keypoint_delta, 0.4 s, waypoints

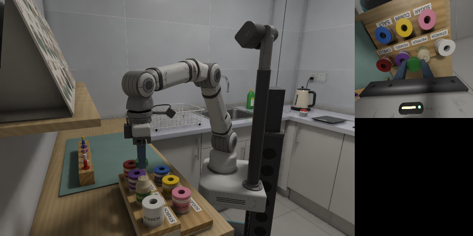R -104 270 556, -1 100 0, 24 0 -97, 37. Base. Camera 435, 0 24 97, 100 0 0

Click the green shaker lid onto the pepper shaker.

R510507467504500489500499507 B500500500
